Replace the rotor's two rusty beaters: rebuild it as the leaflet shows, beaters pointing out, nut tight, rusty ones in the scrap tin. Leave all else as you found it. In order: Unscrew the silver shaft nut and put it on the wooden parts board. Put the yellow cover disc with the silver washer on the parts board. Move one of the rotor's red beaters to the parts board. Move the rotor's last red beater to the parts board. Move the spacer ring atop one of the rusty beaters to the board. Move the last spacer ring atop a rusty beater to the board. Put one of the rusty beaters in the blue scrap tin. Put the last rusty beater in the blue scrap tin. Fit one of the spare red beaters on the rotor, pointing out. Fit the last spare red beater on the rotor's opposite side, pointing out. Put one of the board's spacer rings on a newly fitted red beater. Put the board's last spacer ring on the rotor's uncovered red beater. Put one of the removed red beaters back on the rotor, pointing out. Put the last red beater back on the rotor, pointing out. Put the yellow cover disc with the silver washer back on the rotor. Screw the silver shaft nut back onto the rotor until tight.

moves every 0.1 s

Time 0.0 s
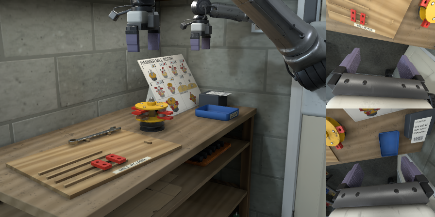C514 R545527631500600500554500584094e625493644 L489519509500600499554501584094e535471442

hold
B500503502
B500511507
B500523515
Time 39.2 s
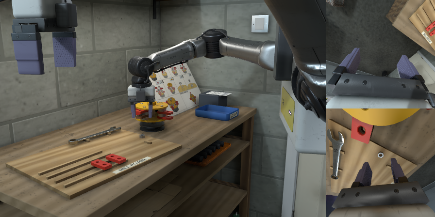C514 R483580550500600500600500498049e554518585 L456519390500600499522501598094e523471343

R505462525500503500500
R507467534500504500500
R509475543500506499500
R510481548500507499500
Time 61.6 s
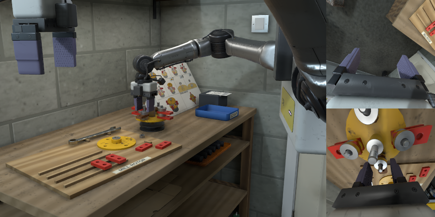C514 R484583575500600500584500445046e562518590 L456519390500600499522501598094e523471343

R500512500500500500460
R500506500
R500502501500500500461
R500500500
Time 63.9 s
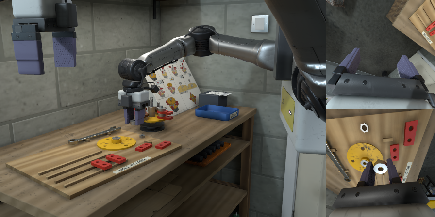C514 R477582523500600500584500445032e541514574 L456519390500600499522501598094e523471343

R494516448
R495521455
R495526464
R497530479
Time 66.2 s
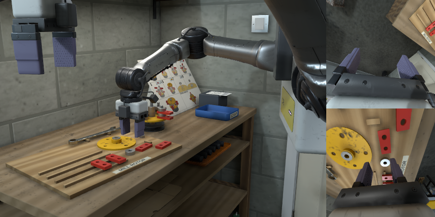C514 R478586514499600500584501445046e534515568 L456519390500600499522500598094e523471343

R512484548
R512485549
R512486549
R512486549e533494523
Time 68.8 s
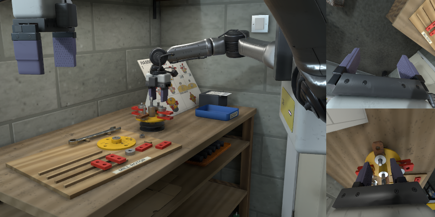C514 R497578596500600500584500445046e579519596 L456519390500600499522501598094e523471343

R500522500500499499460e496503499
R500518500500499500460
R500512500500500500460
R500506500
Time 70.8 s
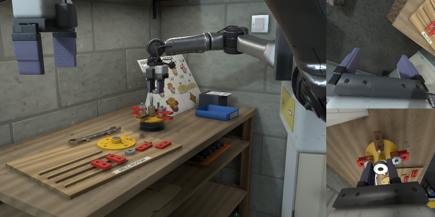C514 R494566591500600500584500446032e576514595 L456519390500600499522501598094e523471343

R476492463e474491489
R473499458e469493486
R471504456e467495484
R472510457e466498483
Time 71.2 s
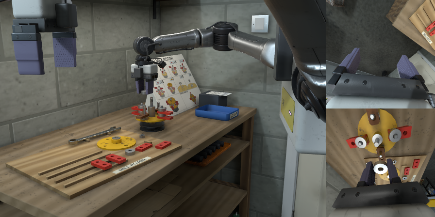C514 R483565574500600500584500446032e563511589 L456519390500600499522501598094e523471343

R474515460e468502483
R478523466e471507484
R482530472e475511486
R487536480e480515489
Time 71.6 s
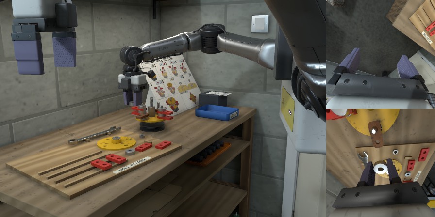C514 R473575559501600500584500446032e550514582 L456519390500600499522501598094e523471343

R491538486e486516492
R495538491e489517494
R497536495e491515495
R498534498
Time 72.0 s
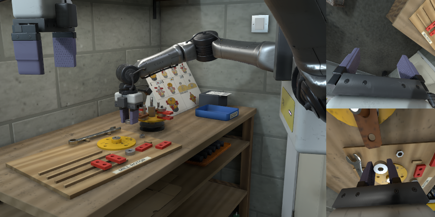C514 R471589554500600500584500446032e545521579 L456519390500600499522501598094e523471343

R499530499
R500522500
R500513501
R500506501
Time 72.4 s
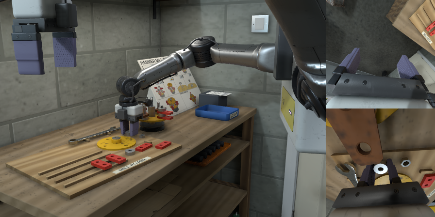C514 R470601554500600500584500446032e543525578 L456519390500600499522501598094e523471343

R500502500500500500514
hold
hold
hold
hold
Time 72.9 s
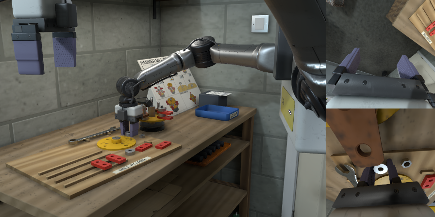C514 R470601554500600500584500446032e543526578 L456519390500600499522501598094e523471343

hold
hold
hold
hold
hold
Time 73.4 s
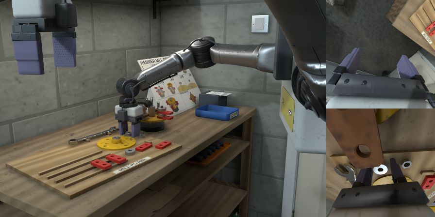C514 R470601554500600500584500446046e543526578 L456519390500600499522501598094e523471343

R500493500
R500486500500500500495
R500475501
R501466502
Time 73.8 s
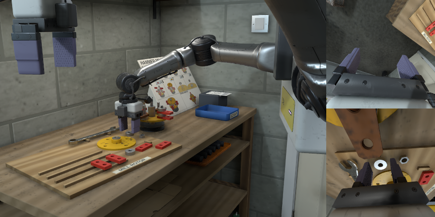C514 R470596554500600500584500446046e544523578 L456519390500600499522501598094e523471343

R502460504
R505459507
R510460515
R515464523e521483512
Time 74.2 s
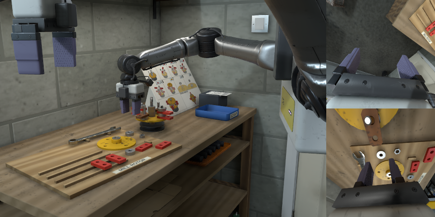C514 R472580556500600500584500446041e549516582 L456519390500600499522501598094e523471343

R518477529e525489514
R519492529e524497514
R513505520
R505510508
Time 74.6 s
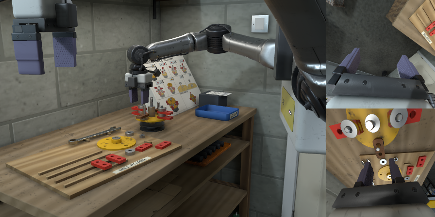C514 R480573569500600500584500446041e558513587 L456519390500600499522500598094e523471343

R501508501
R500504500
hold
R500500500
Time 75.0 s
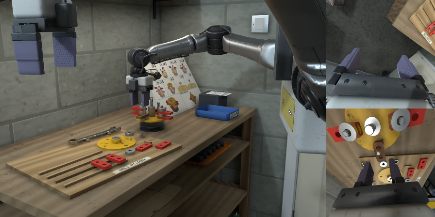C514 R480575569500600500584500446041e558515587 L456519390500600499522501598094e523471343

hold
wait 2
R500506500
R500514500500501501500
R500523500
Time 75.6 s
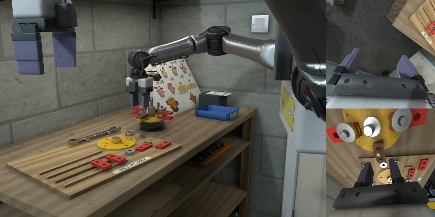C514 R480578569500600500584500445041e558516587 L456519390500600499522501598094e523471343

R500527500500500500460
R500522500
R500515500
R500507500
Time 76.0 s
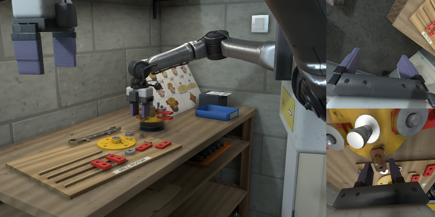C514 R480587569500600500584500445041e557520587 L456519390500600499522501598094e523471343

hold
hold
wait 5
R500500501
hold
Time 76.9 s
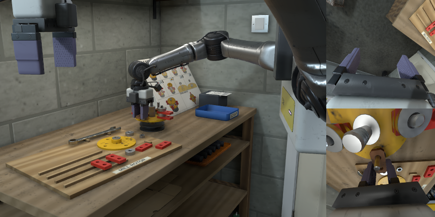C514 R480588569500600500584500445028e557520587 L456519390500600499522501598094e523471343

hold
R500493501
R500486501
R500478501
R501474500
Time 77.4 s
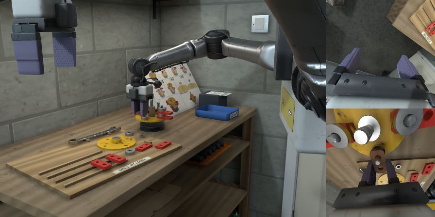C514 R480583569500600500584500445028e558518587 L456519390500600499522501598094e523471343

R501472501
R503473502e504486500
R509473505
R517475510
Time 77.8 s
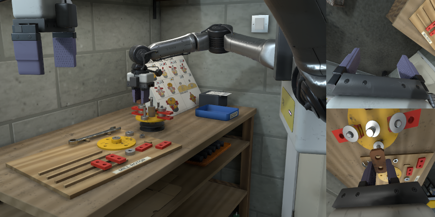C514 R482571570500600500584500445028e561513588 L456519390500600499522501598094e523471343

R527482516
R535491521
R541499524
R544504525
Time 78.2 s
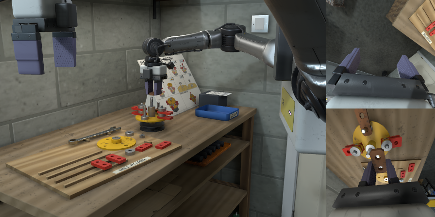C514 R495566578499600500584501445028e576514594 L456519390500600499522500598094e523471343

R546508526
R547509527
R547509528
R546509528
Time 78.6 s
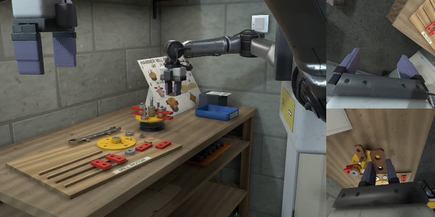C514 R515570590499600500584501445028e597521599 L456519390500600499522500598094e523471343

R546510527
R547510527
R547510527
R547510527
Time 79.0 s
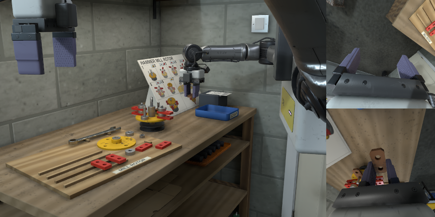C514 R535574601499600500584501445028e617529599 L456519390500600499522500598094e523471343

R546510527e542522490
R546510528
R546510527
R545512526
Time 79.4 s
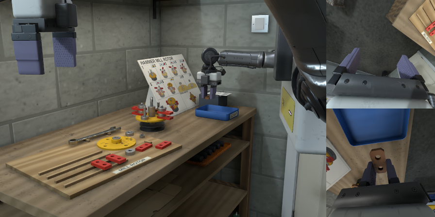C514 R555579613499600500584500445028e635538594 L456519390500600499522500598094e523471343

R539517523e527516487
R532521519
R519520512
R509515505
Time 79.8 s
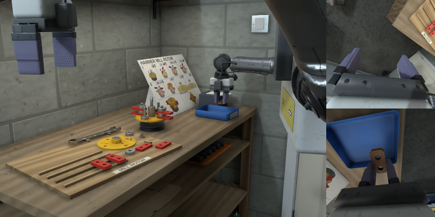C514 R569587621500600500584500445028e644543589 L456519390500600499522501598094e523471343

R502508502500500500500
hold
hold
hold
hold
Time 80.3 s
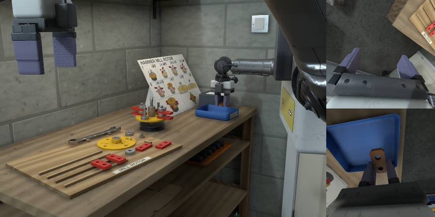C514 R569589621500600500584500445028e644543589 L456519390500600499522501598094e523471343

R500504500
R500510500
R500518500
R500523500e499502500
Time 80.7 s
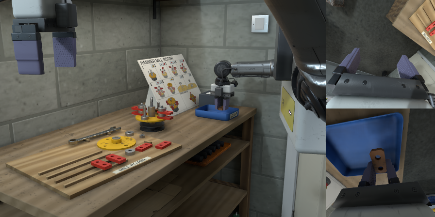C514 R569594621500600500584500445028e644543589 L456519390500600499522501598094e523471343

R500523500e499503500
R500520500e497502501
R501515500
R500509500
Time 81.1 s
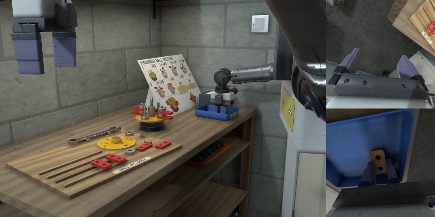C514 R569602621500600500584500445028e644543590 L456519390500600499522501598094e523471343

R500504500
R500501501500500500510
R500501500
hold
hold
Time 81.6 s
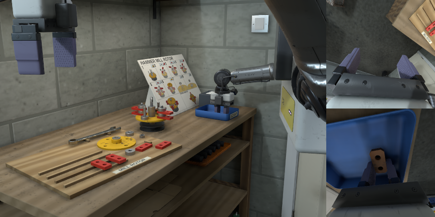C514 R569603622500600500584500445029e644543590 L456519390500600499522501598094e523471343

hold
hold
hold
hold
R500493500
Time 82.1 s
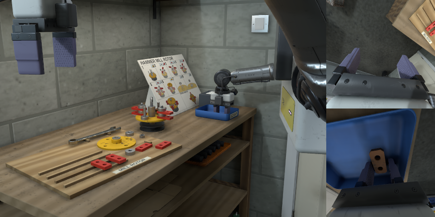C514 R569603621500600500584500445038e643543590 L456519390500600499522501598094e523471343

R499484500500500500503
R498472500
R493465498e496500502
R479466494
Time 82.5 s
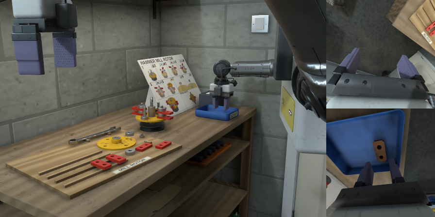C514 R567591621500600500584500445041e644543590 L456519390501600499522501598094e523471343

R463472490
R453479487
R448484485
R447486484
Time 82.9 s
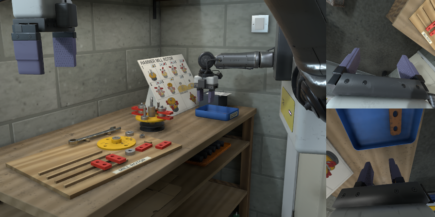C514 R547582615500600500584500445041e629535596 L456519390500600499522501598094e523471343

R446486485
R446486485
R446486485
R447487485e447476501
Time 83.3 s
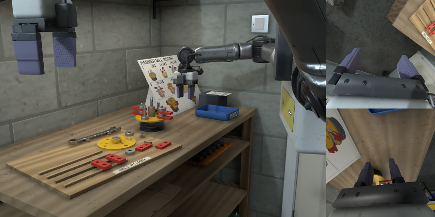C514 R524576608500600500584500445041e608526600 L456519390500600499522501598094e523471343

R447487485e448474497
R449489485e449478494
R455494487501500500500e454488493
R469503491e468495494
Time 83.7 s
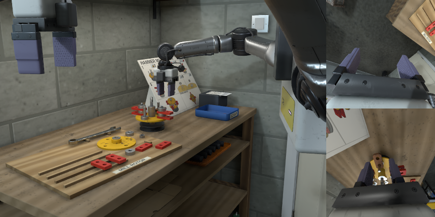C514 R504573603500600500584500445041e587517598 L456519390500600499522501598094e523471343

R484510495
R496508499
R500503500
hold
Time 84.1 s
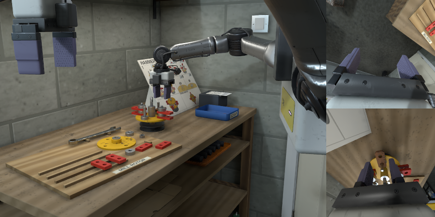C514 R501575602500600500584500445041e582517597 L456519390500600499522501598094e523471343

hold
R500500500
hold
hold
hold
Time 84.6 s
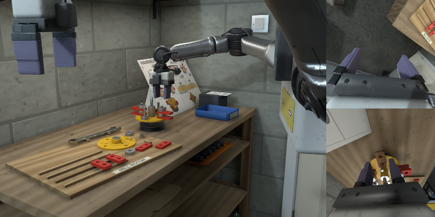C514 R501575602500600500584500445041e582517597 L456519390500600499522501598094e523471343

R500507500
R500514500499500500500
R500522500
R500526500500500500460
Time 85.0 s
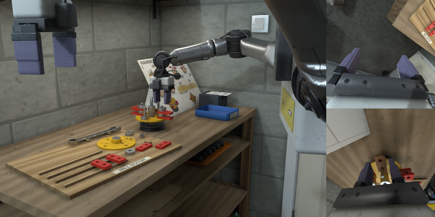C514 R501582602500600500584500445041e581519597 L456519390500600499522501598094e523471343

R500523500
R500515500
R500507500
hold
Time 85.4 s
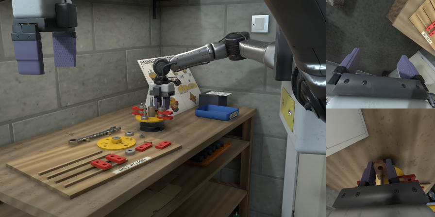C514 R501588602500600500584500445028e580521597 L456519390500600499522501598094e523471343

hold
hold
hold
R500493500
R500485500
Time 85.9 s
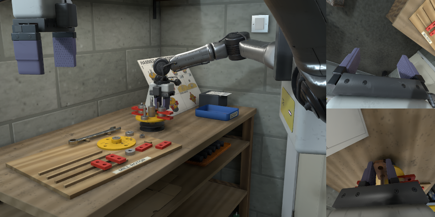C514 R501587602500600500584500445028e580521597 L456519390500600499522501598094e523471343

R500478500
R501474501
R503472502e506488500
R507473504e509490501
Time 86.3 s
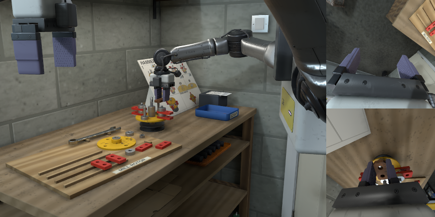C514 R502577602500600500584500445028e582518597 L456519390500600499522501598094e523471343

R520482510
R534493517
R544503523
R547508525
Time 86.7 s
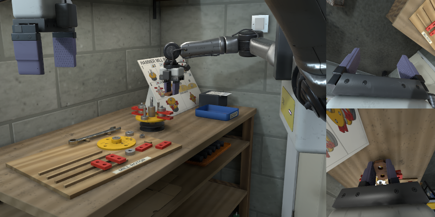C514 R514572609500600500584500445028e595520599 L456519390500600499522500598094e523471343

R548511526
R549512526
R549512526
R549511525
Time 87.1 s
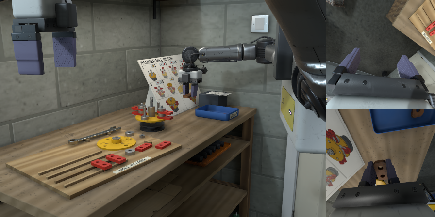C514 R535577620500600500584500445028e614528599 L456519390500600499522500598094e523471342

R549512525
R548512525e535522491
R544514524e531518491
R538517520e524515492
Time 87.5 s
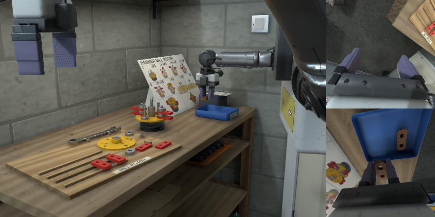C514 R555583630500600500584500445028e629536596 L456519390500600499522500598094e523471343

R525517514
R512514506
R503508502
hold
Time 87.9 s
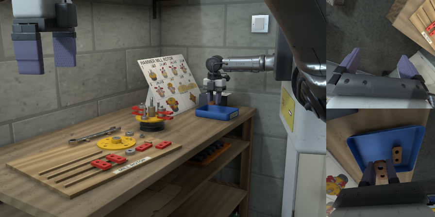C514 R562589634500600500584500445028e634538594 L456519390500600499522501598094e523471343

hold
hold
hold
R500504500
R499510500
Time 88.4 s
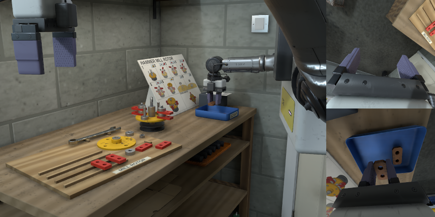C514 R562590634500600500584500445028e634538594 L456519390500600499522501598094e523471343

R499518500
R499523500
R500524501
R500520501
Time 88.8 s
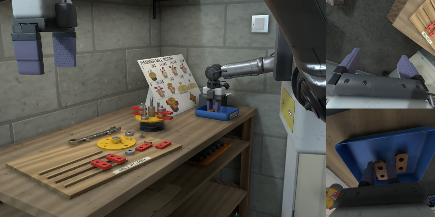C514 R562600634500600500584500445028e632537595 L456519390500600499522501598094e523471343

R500514500
R500509500
R500504500
R500501500500500500510
hold
